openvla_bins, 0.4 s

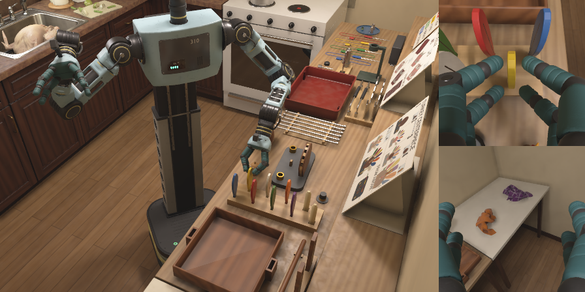R -438 -151 1195, 16 78 -60, -98 18 -2, 112, tips 19 -66 131, 19 66 131, -19 66 131, -19 -66 131. L 119 89 1578, -30 95 -6, -90 -26 35, 18, tips 19 17 131, 19 -17 131, -19 -17 131, -19 16 131. Base. Camera 1168, -1 -78 -62

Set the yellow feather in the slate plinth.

128 128 128 128 128 128 255 128 128 128 128 128 128 128 128 128 128 128 128 126 135 127 129 128 129 5 128 123 128 128 133 128 128 133 128 128 123 128 128 128 128
